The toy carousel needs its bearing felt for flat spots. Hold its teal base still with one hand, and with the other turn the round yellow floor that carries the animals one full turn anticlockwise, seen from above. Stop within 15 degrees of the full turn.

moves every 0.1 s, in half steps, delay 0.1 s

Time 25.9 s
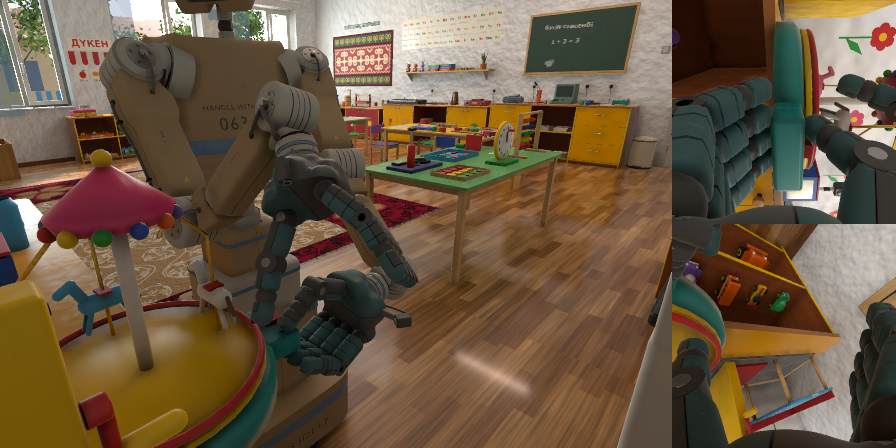C520 R498559359522576438593464489156t500404680i543593684m514593684r486593684l457593684e428560436 L483592381432501427499400499031t500533680i543477684m514477684r486477684l457477684e501550497

R497532470
R496528493
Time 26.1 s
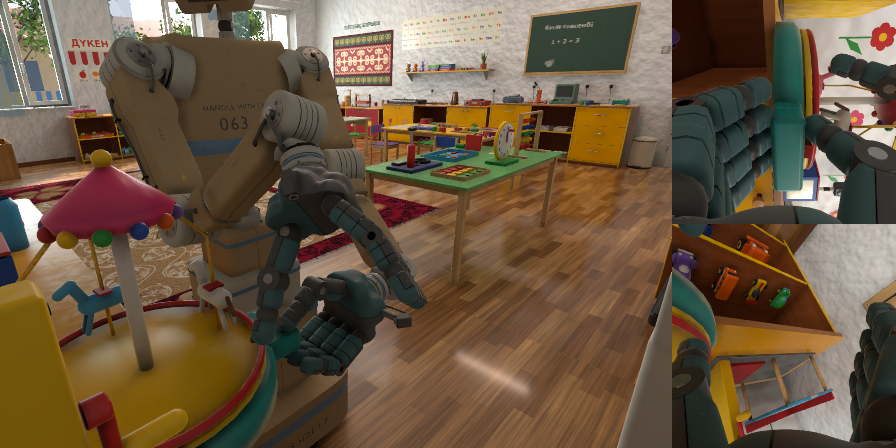C520 R498563353520575437594466490156t500404680i543593684m514593684r486593684l457593684e428559433 L483592381432501427499400499031t500534680i543477684m514477684r486477684l457477684e501550497

R494516518500500498500
R490506539503500493500
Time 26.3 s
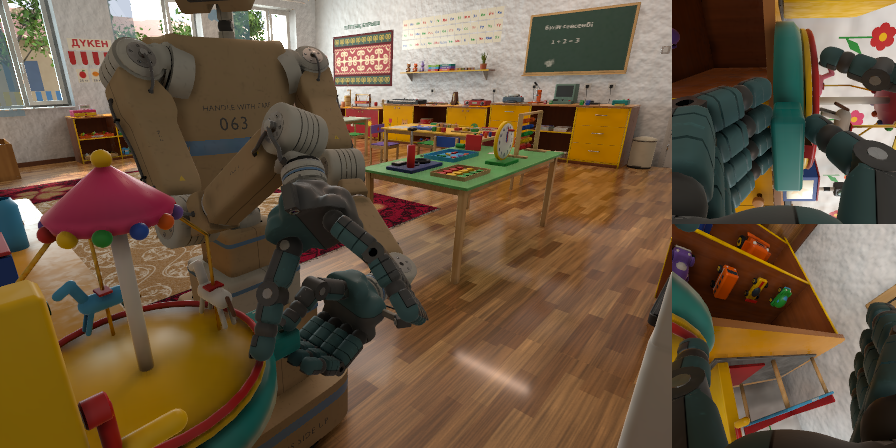C520 R498565351520574436594467490156t500404680i543593684m514593684r486593684l457593684e427560433 L483592381432501427499400499031t500534680i543477684m514477684r486477684l457477684e501550497

R480502560506502490500
R467502573508502488500
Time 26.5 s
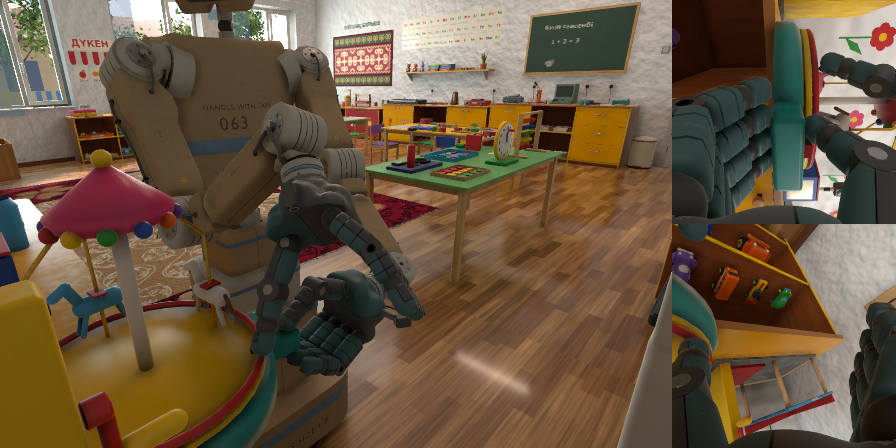C520 R498565355521575437594466490156t500404680i543593684m514593684r486593684l457593684e427562436 L483592381432501427499400499031t500534680i543477684m514477684r486477684l457477684e501549497

R457502573505504487500
R448502569505506487500
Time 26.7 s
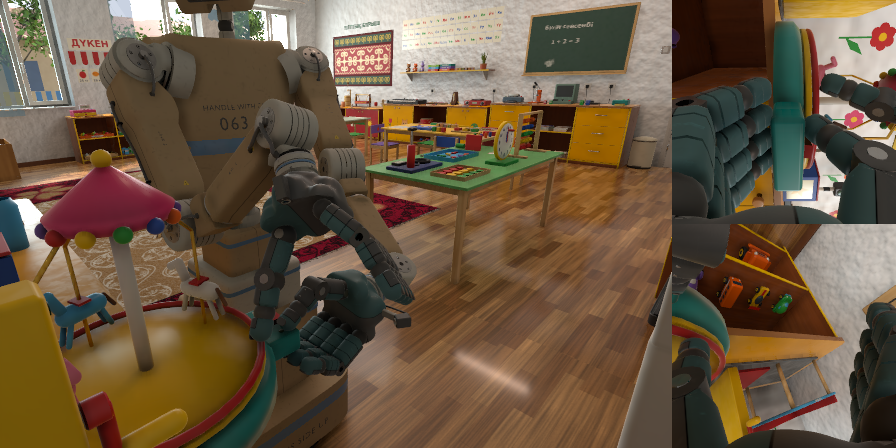C520 R495565363523576438592463489156t500404680i543593684m514593684r486593684l457593684e425565441 L483592381432501427499400499031t500534680i543477684m514477684r486477684l457477684e501549497

R444498562506506489500
R436498555504508491500
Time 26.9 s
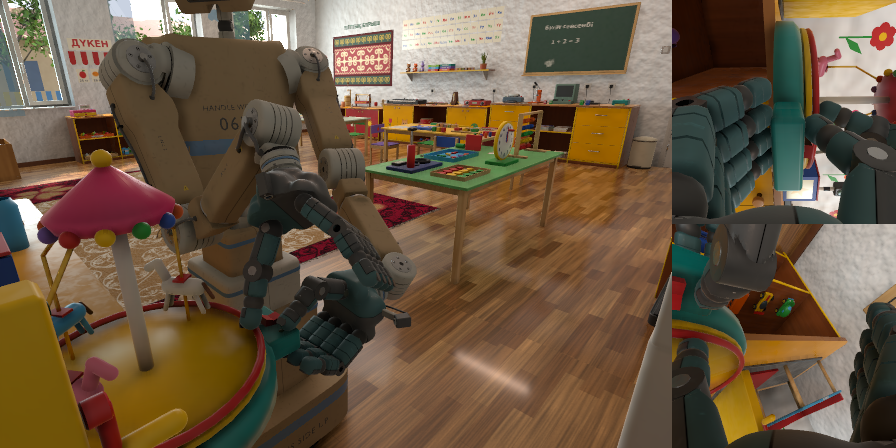C520 R489565370525575439591460487156t500403680i543593684m514593684r486593684l457593684e422569447 L483592381432501427499400499031t500534680i543477684m514477684r486477684l457477684e501550497

R430500546503508493500
R427500539503510495500
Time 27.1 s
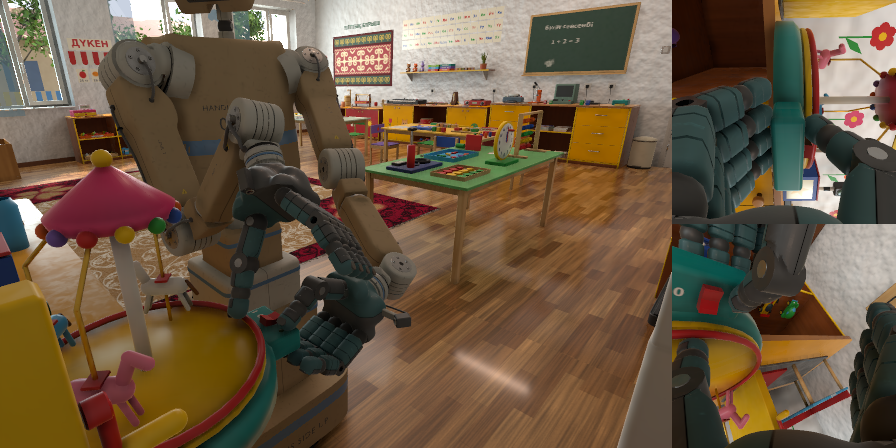C520 R482564376525575439589457484156t500403680i543593684m514593684r486593684l457593684e419572453 L483592381432501427499400499031t500534680i543477684m514477684r486477684l457477684e501550497

R432502527502510498500t500500501
R443502519500508498500
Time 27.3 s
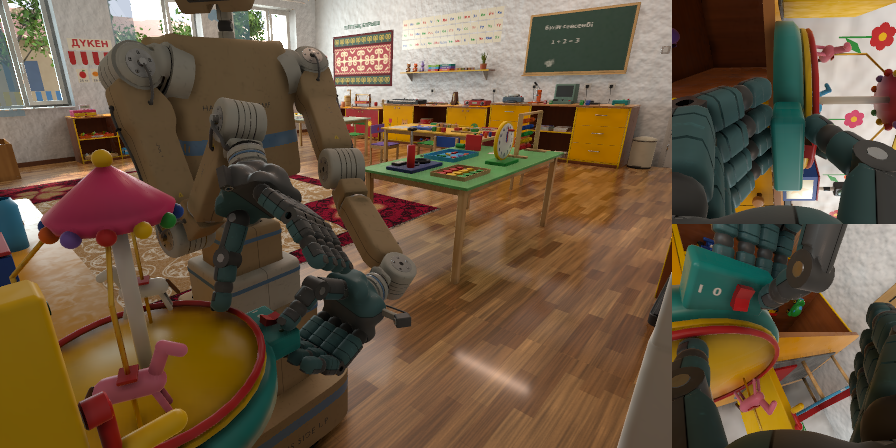C520 R474564379525575439588456481156t500403680i543593684m514593684r486593684l457593684e415574456 L483592381432501427499400499031t500534680i543477684m514477684r486477684l457477684e501550497

R456502514498508498500
R469500509
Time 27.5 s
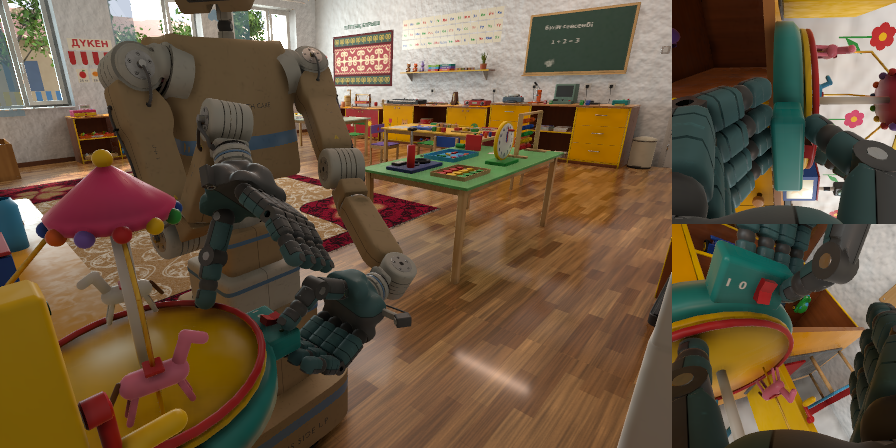C520 R468564381523575438588456480156t500404680i543593684m514593684r486593684l457593684e410576457 L483592381432501427499400499031t500534680i543477684m514477684r486477684l457477684e502549497

R485488507
R493478506
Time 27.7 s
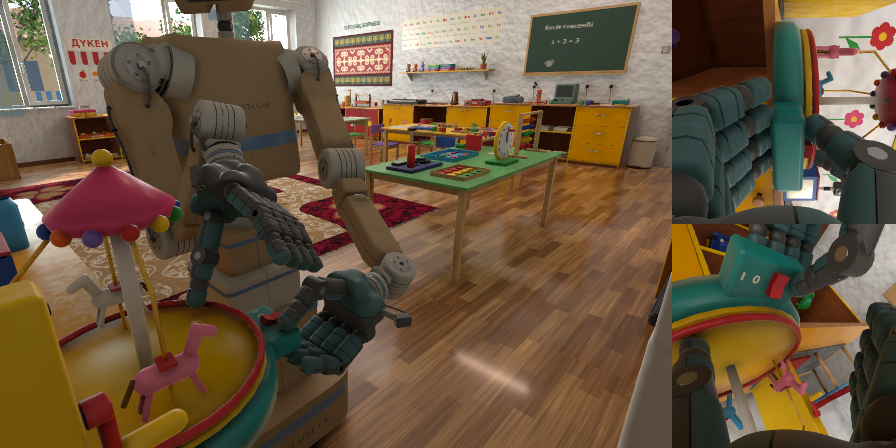C520 R465564381523574437587456479156t500404681i543593684m514593684r486593684l457593684e408577459 L483592381432501427499400499031t500534680i543477684m514477684r486477684l457477684e502549497

R499480504
R498488502500502500500
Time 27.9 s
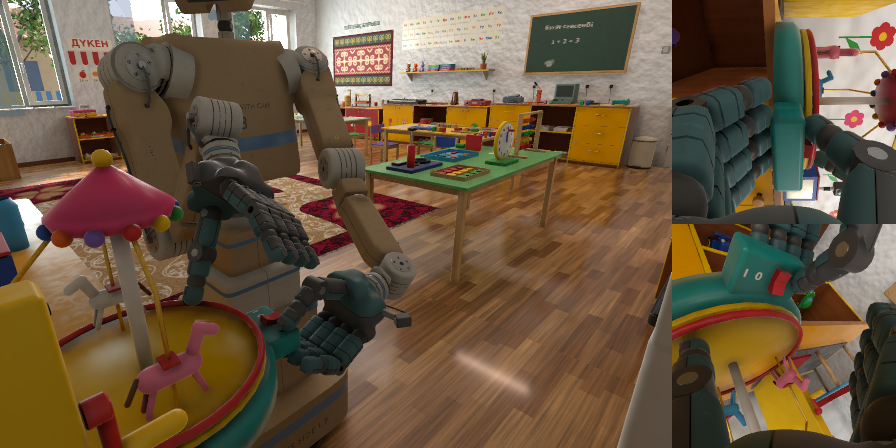C520 R464562382523574437587456479156t500404681i543593684m514593684r486593684l457593684e408576457 L483592381432501427499400499031t500534680i543477684m514477684r486477684l457477684e502549497

hold
hold
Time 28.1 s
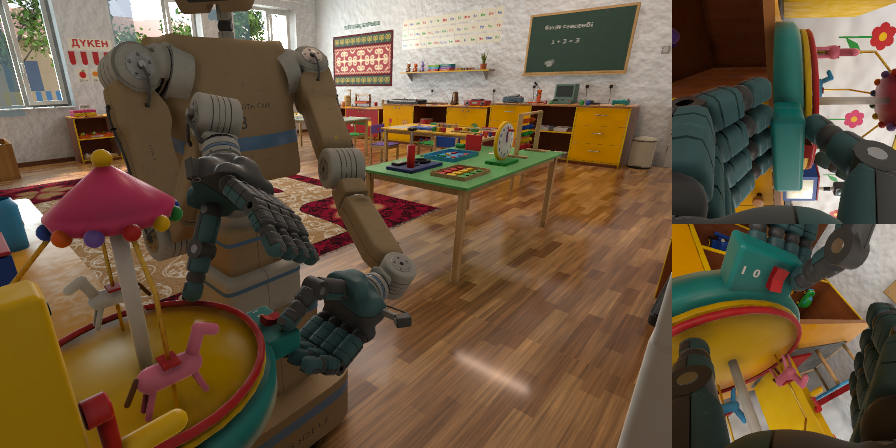C520 R464561382522575437587455478156t500404681i543593684m514593684r486593684l457593684e408576456 L483592381432501427499400499031t500534680i543477684m514477684r486477684l457477684e502549497

R501492506 Lt500490498i500505499m500507498r500507498l500507498
R502488508 Lt500497499i500502499m500502499r500502499l500502499
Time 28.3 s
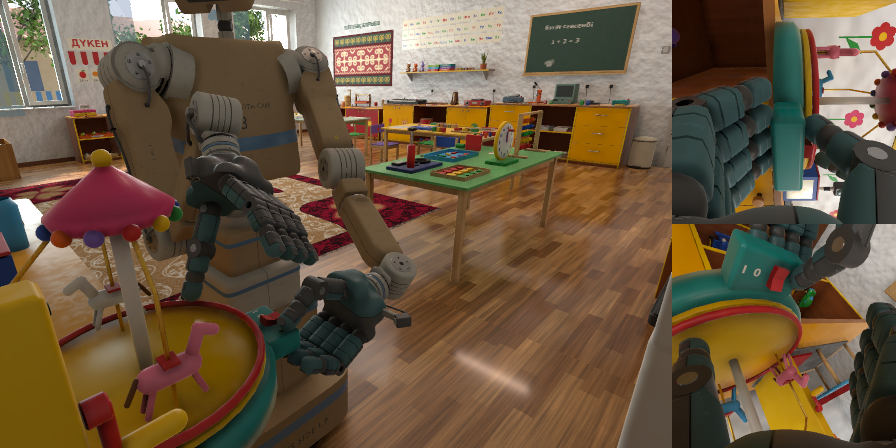C520 R464561382522575437587456478156t500404681i543593684m514593684r486593684l457593684e408576455 L483592381432501427499400499031t500534680i543477684m514477684r486477684l457477684e502549497

R500488508 Lt500501500i500499500m500499500r500499500l500499500
R500492508 Lt500501500i500499500m500499500r500499500l500499500
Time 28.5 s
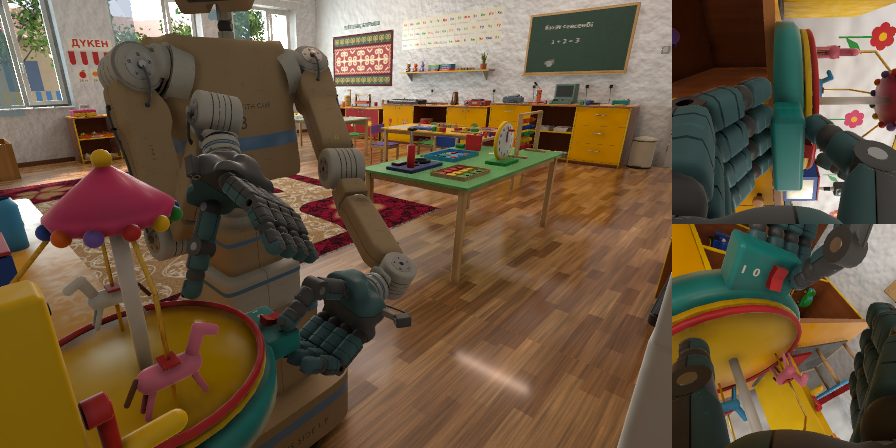C520 R464560382522575437587456478156t500404681i543593684m514593684r486593684l457593684e409576455 L483592381432501427499400499031t500534680i543477684m514477684r486477684l457477684e502549497

R502492508 Lt500502500i500498500m500498500r500498500l500498500
R501490506498500500500 Lt500503500i500498500m500498500r500498500l500498500
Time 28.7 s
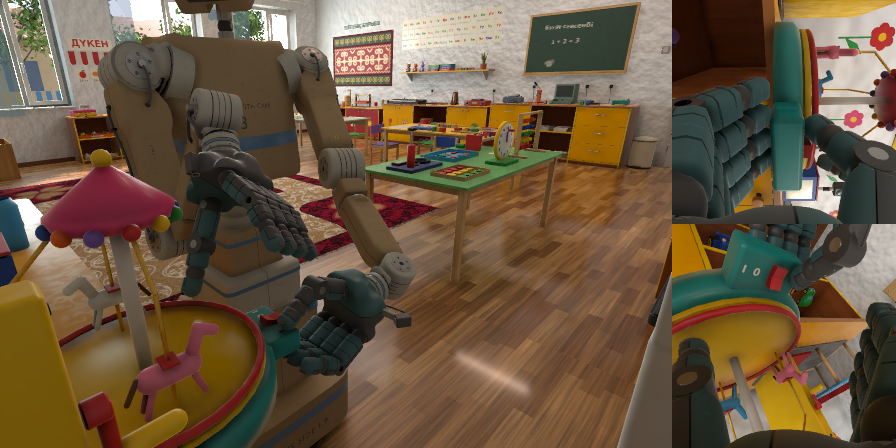C520 R464560383522575437587456478156t500404681i543593684m514593684r486593684l457593684e410576456 L483592381432501427500400499034t500535680i543475684m514475684r486475684l457475684e502549497

R501490506 Lt500506500i500494500m500493500r500493500l500493500
R501492506498500498500 Lt500511500i500486499m500486499r500486499l500486499
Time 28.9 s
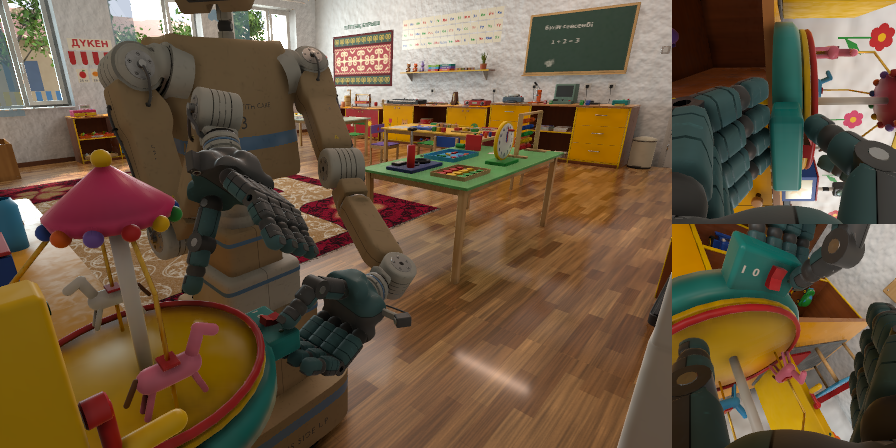C520 R464559383522574437587456478156t500404681i543593684m514593684r486593684l457593684e410576456 L483592381432501427500400499036t500536680i543474684m514474684r486474684l457474684e501549497

R501492506 Lt500516500i500482499m500481499r500481499l500480499
R500492508 L500494508t500519500i500481499m500480499r500480499l500480499
